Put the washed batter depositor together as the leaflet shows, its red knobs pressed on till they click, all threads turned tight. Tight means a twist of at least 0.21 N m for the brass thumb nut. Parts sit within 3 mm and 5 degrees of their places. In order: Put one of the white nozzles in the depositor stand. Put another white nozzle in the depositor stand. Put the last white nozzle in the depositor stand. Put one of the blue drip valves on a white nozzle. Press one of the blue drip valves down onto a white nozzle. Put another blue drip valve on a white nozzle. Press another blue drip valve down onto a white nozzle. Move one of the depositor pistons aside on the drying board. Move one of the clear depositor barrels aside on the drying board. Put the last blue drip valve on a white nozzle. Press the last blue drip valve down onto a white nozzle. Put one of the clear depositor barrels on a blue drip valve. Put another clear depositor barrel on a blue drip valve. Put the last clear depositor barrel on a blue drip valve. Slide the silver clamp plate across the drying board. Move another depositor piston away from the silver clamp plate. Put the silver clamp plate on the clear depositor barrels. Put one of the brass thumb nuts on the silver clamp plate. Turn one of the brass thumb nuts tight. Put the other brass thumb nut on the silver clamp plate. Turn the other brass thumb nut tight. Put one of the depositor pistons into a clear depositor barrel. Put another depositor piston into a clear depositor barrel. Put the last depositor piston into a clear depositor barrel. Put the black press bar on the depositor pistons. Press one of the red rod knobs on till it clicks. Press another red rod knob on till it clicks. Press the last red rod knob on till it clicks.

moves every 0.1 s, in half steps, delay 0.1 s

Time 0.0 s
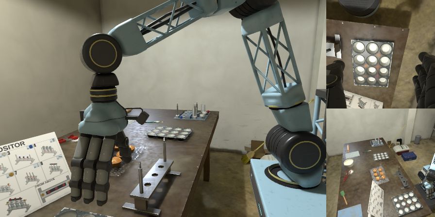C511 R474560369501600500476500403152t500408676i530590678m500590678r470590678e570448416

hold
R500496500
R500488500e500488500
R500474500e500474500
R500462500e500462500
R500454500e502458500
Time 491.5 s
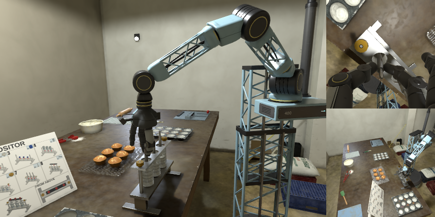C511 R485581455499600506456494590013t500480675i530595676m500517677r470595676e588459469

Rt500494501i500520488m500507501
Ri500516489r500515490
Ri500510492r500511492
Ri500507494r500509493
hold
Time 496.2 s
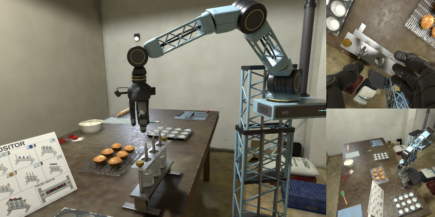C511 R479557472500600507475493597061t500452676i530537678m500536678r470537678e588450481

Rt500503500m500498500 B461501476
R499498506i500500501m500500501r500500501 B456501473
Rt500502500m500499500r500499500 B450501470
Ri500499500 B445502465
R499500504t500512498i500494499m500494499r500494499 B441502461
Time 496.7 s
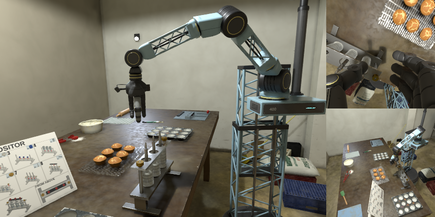C511 R470557511500600507485493599050t500460676i530534679m500534678r470534678e580450510

Rt500501500i500500499m500500501r500501500 B437502460
Rt500501500i500501500m500501500r500501500 B434502458
Rt500498501 B431503455
B429503454
R502498502500502500500 B427503454
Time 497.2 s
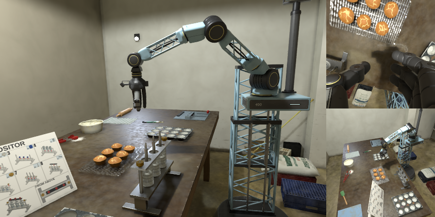C511 R463557583502600507502493600045t500465676i530533678m500533678r470532678e570450569

B426503453
R502498500 B426504452
B426504453
B426503454
B428503456
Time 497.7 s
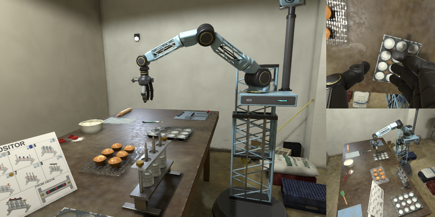C511 R467557652503600506519493598045t500464676i530533678m500533678r470533678e571451614

B430503455
B432503456
B435503459
B439503461
R501500496 B443502465
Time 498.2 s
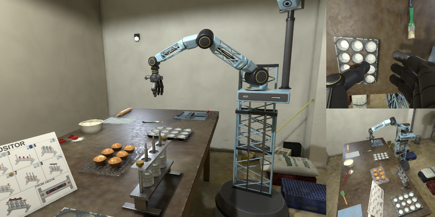C511 R484557720504600506535493594045t500464676i530533678m500533678r470533678e579451666

B448502468
B453502470
B458502473
B463501478
B470501482
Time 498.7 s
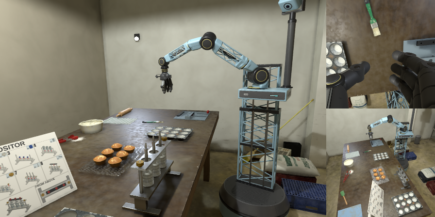C511 R503557768504600505546493589045t500464676i530533678m500533678r470533678e591450703

R499498494 B476501486
B483501490
B489501494
hold
hold
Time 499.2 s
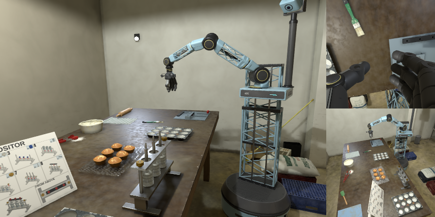C511 R513557786505600505550494586045t500464676i530533678m500533678r470533678e598450717

hold
R500500500
hold
hold
hold
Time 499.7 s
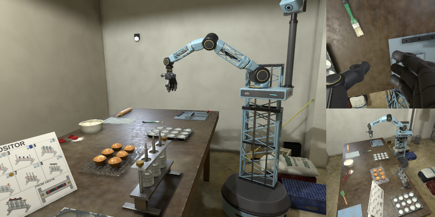C511 R513557787505600505550493586045t500464676i530533678m500533678r470533678e598450717

hold
R506508511500506500500 B500500500
R510520522500514500500
R515534534500522498500
R518542543500528498500
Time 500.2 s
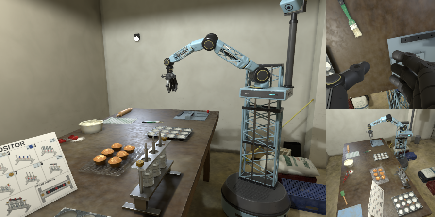C511 R514559789505600505554493584045t500464676i530533678m500533678r470533678e597452719

R521550554500534498500
R527558563500540500500
R531564568502542498500
R530564570502544498500
R529564567500544498500
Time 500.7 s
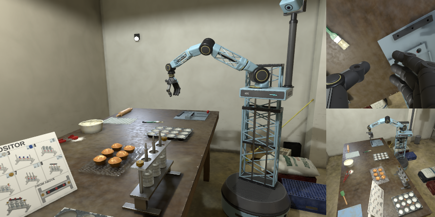C511 R520573804508600503578491562045t500464676i530533678m500533678r470533678e592461726

R530564570500544500500
R530564572502544500500
R530564570502544498500
R529566567502544498500
R530566570500544498500
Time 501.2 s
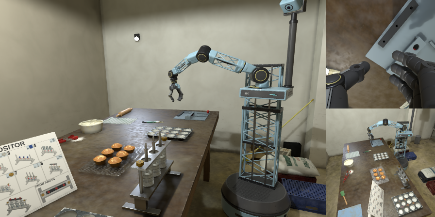C511 R529592824511599500597489521045t500464676i530533678m500533678r470533678e586479741

R530564572500544498500
R530564572502544500500
R529562565502542500500
R526556559502538500500
R521552547502530500500
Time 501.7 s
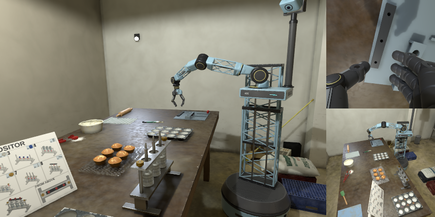C511 R536608841512599496598488484045t500464676i530533678m500533678r470533678e586492754

R515548536502522500500
R508540520500512500500
R505530507500504500500
R502518500
hold
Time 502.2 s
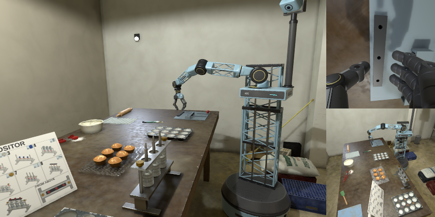C511 R539619849512599494593487467045t500464676i530533678m500533678r470533678e587503763

hold
hold
R500514500
R500530500
R500540500500502500500
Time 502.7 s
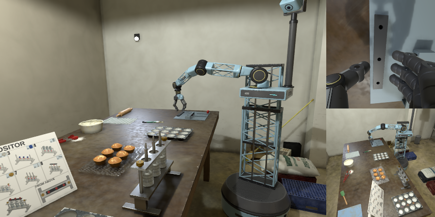C511 R539622849512599495594487467045t500464676i530533678m500533678r470533678e587504763

R500542500
R500536500
R500528500
R500514498
R500504498
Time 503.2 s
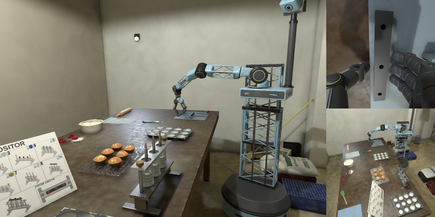C511 R539632849512599495593487466045t500464676i530533678m500533678r470533678e587511765

hold
hold
R498500502t500502500i500498500m500499500r500499500
R493500503t500505500i500495500m500495500r500495500
R491500502t500509500i500491500m500492500r500492500
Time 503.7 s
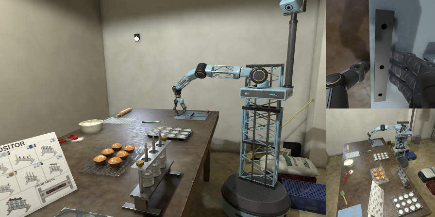C511 R539632849512599495593487466044t500465676i530532678m500532678r470532678e587512765

R491500502t500511500i500490500m500490500r500490500
Rt500505500i500495500m500495500r500495500
R498500502t500501500i500499500m500495500r500501500
Rt500508497i500496498m500497499r500497499
Rt500516494i500492497m500493497r500492497
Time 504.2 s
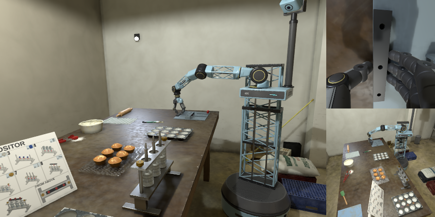C511 R537632849512599495593487466029t500472676i530525678m500524678r470526678e587513766

Rt500522491i500489496m500490496r500488496
Rt500521492r500489497
Ri500489497
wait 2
R502492498
R504484499
R504480499
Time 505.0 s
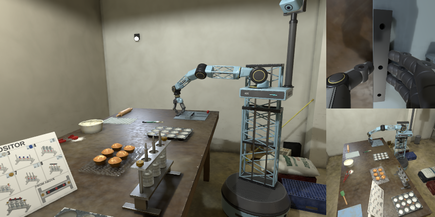C511 R537631849512599495593487466027t500474675i530524678m500524677r470524678e587513766

R504482499
R502486498
R500494498500500498500
R500498500
hold
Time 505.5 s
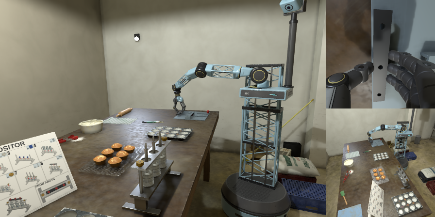C511 R538628849512599495593487466027t500474675i530524678m500524677r470524678e587510765

R500496500
R500482498500498500500
R499466496500496500500
R496456489500486500500e495470476
R496456481500476500500
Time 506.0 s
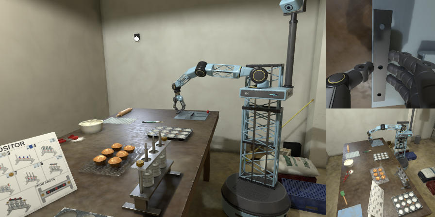C511 R538624849512599495594487469027t500474675i530524678m500524677r470524678e587508764

R493452474500468500500
R492450470500460500500
R491446467500456500500
R491446465500456500500
R491446465500456500500
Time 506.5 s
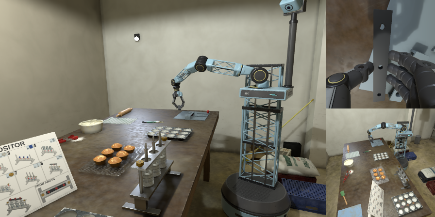C511 R535611841513599500599487502027t500474675i530524678m500524677r470524678e586495755

R491446465500456500500
R493444466498456500500
R491444465498454500500
R491444467500454500500
R491446465500456500500
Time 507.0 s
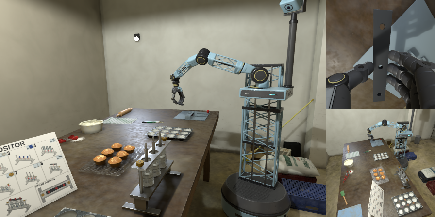C511 R533595832511599505588488547027t500474675i530524678m500524677r470524678e588477744

R491446463500456500500
R491446465500456498500
R493444468498456498500
R491446467498456500500
R493446468498456500500
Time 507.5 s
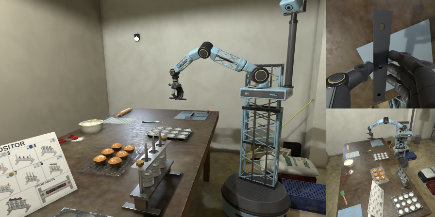C511 R530582824509599508565488575027t500474675i530524678m500524677r470524678e592466738

R493446466500456500500
R491444465500456500500
R491444465498456500500
R493446468498456498500
R493446468500456498500
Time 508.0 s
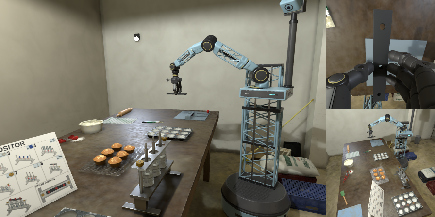C511 R528568815505599510528489595027t500474675i530524678m500524677r470524678e599453733

R491448467500456500500
R492450470498460500500
R493458474498466500500
R494466480498472500500
R496476483500480500500
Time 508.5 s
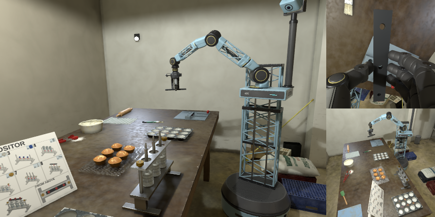C511 R526556807501599511492489599027t500474675i530524678m500524677r470524678e606442730

R498482489500486500500
R499490494
hold
hold
R502500500500500500500
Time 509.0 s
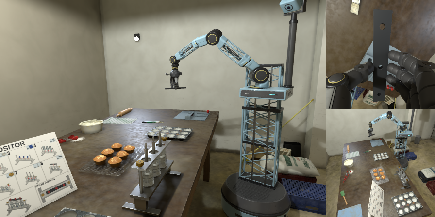C511 R525553805500599511483490598027t500474675i530524678m500524677r470524678e608440729

B503500502
B509500506
B516500511
B523500515
B529500519
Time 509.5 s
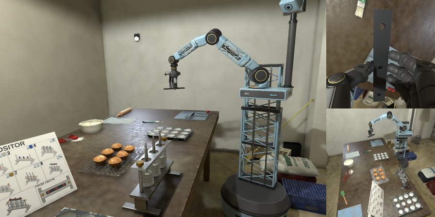C511 R521553797500599510481490598027t500474675i530524678m500524677r470524678e606440725

B535501524
R499498496 B541501528
R497498493 B547501530
B552501534
B557502539
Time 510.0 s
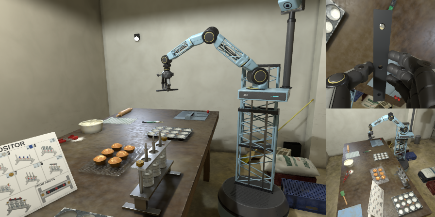C511 R502553761499599510472490595027t500474675i530524678m500524677r470524678e595440699

B561502542
B565503543
R500498498 B567503545
B570503546
B572503547
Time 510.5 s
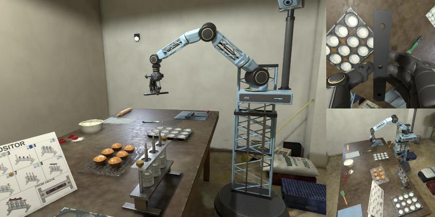C511 R480553698497599510457490590027t500474675i530524678m500524677r470524678e582440654

B574503549
B574504550
B575504550
B574504548
B573503547
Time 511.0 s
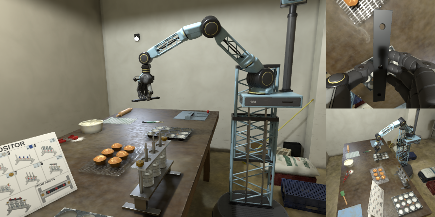C511 R467553623496599510441490580027t500474675i530524678m500524677r470524678e576440598

B571503547
B569503546
B566503544
B562503541
B558503538
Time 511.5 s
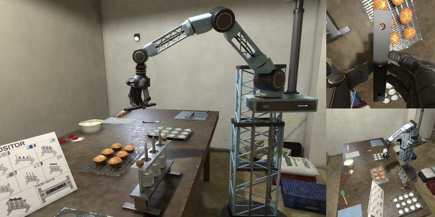C511 R468553551494599509428490569027t500474675i530524678m500524677r470524678e579440546

B554502535
B549502531
B544502529
Rt500519493m500490497r500489496 B538502525
R501498504 B532501520
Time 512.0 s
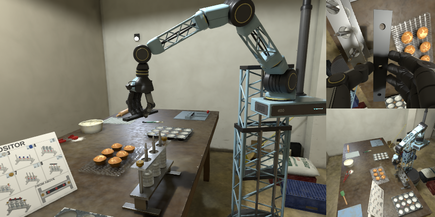C511 R477553500493599508420490559027t500474675i530524678m500524677r470524678e588440507

B526501515
B519501511
B512501507
B505501504
hold
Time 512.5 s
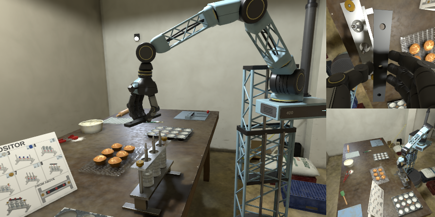C511 R482553482492599508417489555027t500474675i530524678m500524677r470524677e593440490

hold
hold
hold
hold
hold
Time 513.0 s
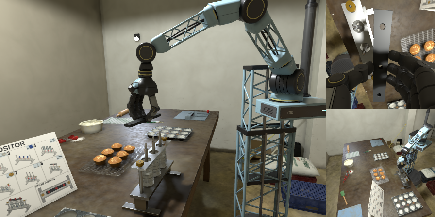C511 R482553481492599507417490555027t500474675i530524678m500524677r470524677e594440490

hold
R503506497500494500500 B500500500
R506514493500486500500
R508524490500480500500
R511528486500476500500
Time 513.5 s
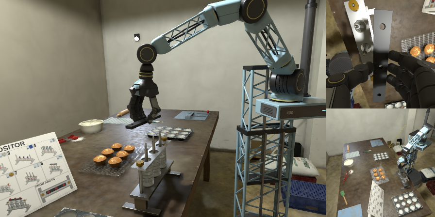C511 R482555480492599507414490549027t500474675i530524678m500524677r470524677e594440490

R511528488500474500500
R509528488500476500500
R506528493500484500500
R503524497500492500500
R502514498
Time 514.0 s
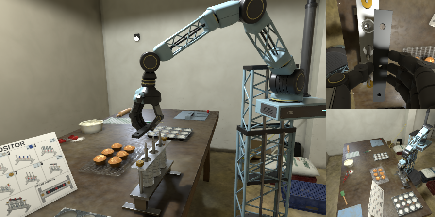C511 R484563477491599505406490532027t500474675i530524678m500524677r470524677e593440490

hold
R500498500
hold
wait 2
R517504496
R531508490
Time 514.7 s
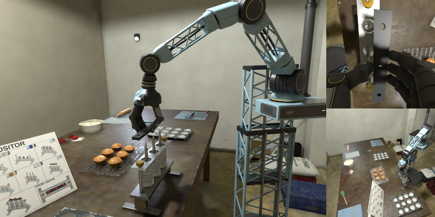C511 R484564477491599505406490531027t500474675i530524678m500524677r470524677e592441490

R537510488
R531508490498500500500
R517506496
R506500499
hold
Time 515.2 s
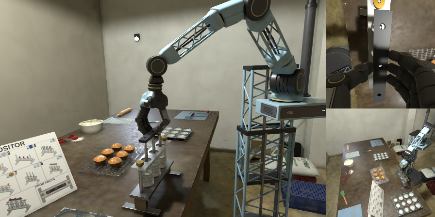C511 R492566475491600504406490532027t500474675i530524678m500524677r470524677e596438489

hold
R500506502
R500512502
R500514500
R500512500
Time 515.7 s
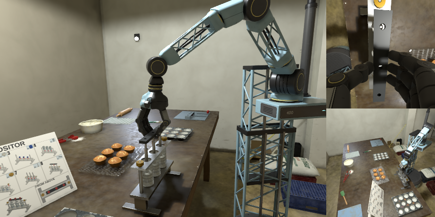C511 R492568475491600504406491532027t500474675i530524678m500524677r470524677e595439489

R502512500
R502512500
hold
hold
hold
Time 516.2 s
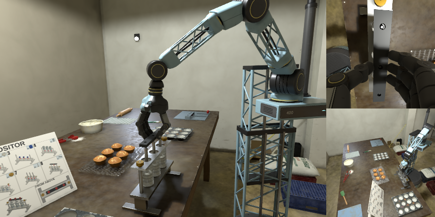C511 R492571475491600504406490532027t500474675i530524678m500524677r470524677e595440488

R500508500
R500518498
R500522498
R500516500
R502508500
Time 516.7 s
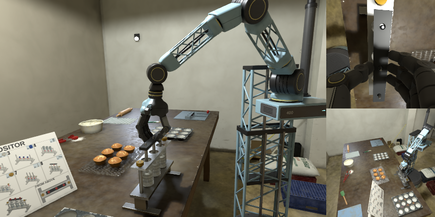C511 R492574475492600505406491532027t500474675i530524678m500524677r470524677e593441488

hold
hold
R500500500
Rt500514496i500491498m500492498r500492498
Rt500505499i500497499m500497499r500497499
Rt500499500i500501500m500501500r500501500
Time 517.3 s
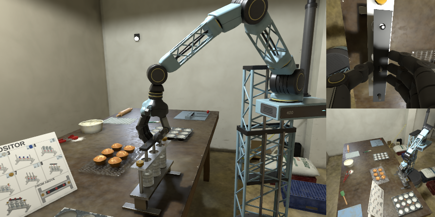C511 R492575475491600504406490532027t500474675i530524678m500524678r470524678e593442488

hold
Ri500501500m500501500r500501500
Rt500499500i500501500m500501500
Rt500497500i500503500m500503500r500503500
Rt500493500i500507500m500507500r500507500
Rt500493500
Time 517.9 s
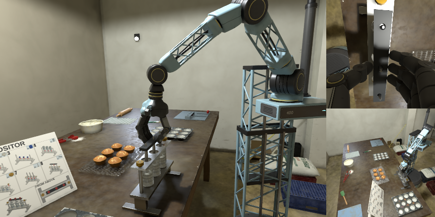C511 R492575475491600504406490532036t500469676i530528678m500529678r470529678e593442488

Rt500495500r500504500
Rt500498500i500502500
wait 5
R500496500
R500486500
R500474500
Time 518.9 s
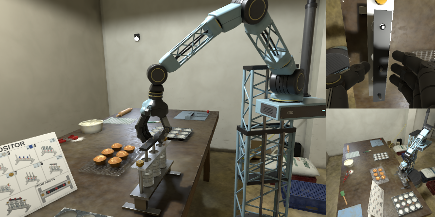C511 R492574475491600504406490532045t500465676i530533678m500533678r470533678e593442488

R500470500
R502474500
R500486500
hold
hold
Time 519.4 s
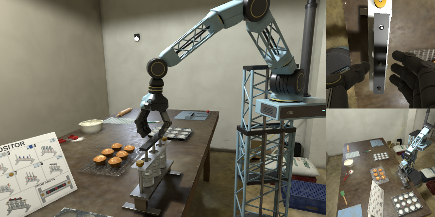C511 R492569474491600504406490532045t500465676i530533678m500533678r470533678e595439489

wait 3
Rt500497501i500505501m500503501r500505501
Rt500483505i500520503m500517504r500521503
Rt500462505i500552501m500537504r500552501
Rt500451500i500579482m500548500r500579482
Rt500462497i500566477m500540496r500565477
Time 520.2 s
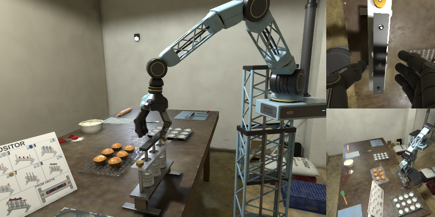C511 R492569475491600504406490532078t500449681i530556683m500551682r470557682e595439489

hold
Rt500487496i500515488r500515489
hold
hold
R499480504500498500500t500501499m500497500
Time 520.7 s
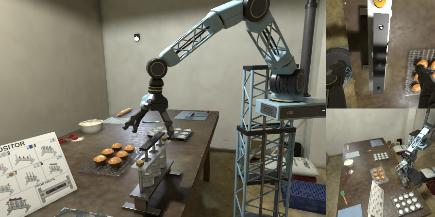C511 R492569475491600504406490532152t500410677i530623658m500590679r470624658e595439489

R496460507500496500500t500506499m500493499
R490448520500490500500t500509499m500491499
R484448529500486498500t500510499m500490499
R482456529498486498500t500510500m500490500
R485468521498490498500t500508500m500490500
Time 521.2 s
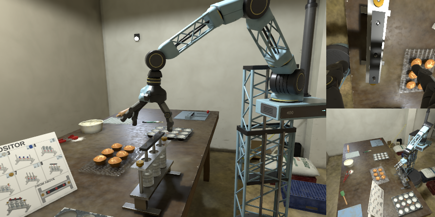C511 R489559478491600504404491525139t500418676i530624657m500580678r470625657e596436493

R494484511500494498500t500507500m500490500
R497496503t500506500m500489500
Rt500506500m500489500
Rt500507499m500489500
Rt500508499m500489500
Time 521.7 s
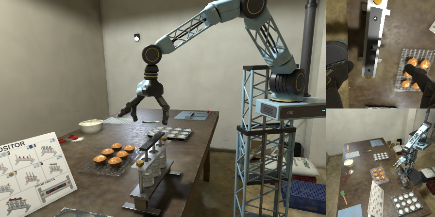C511 R487555481493600503402492520111t500429676i530624657m500563678r470625657e595435496

Rt500508499m500489500 B499500499
Rt500508500m500489500 B496500494
Rt500509500m500489500 B490500487
Rt500510500m500488500 B484500480
Rt500510500m500488500 B478501473
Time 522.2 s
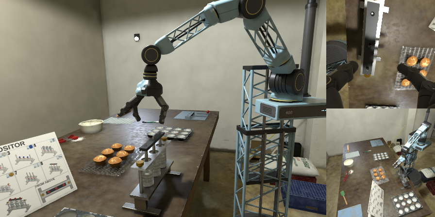C511 R485555488492600504403492523080t500441676i530624657m500545678r470625657e593435502

R501500504t500509500m500488500 B472501466
Rt500510500m500490500 B466501460
R499498504t500511500m500495500 B461501454
Rt500512500m500497500 B457502446
Rt500512500 B453503440
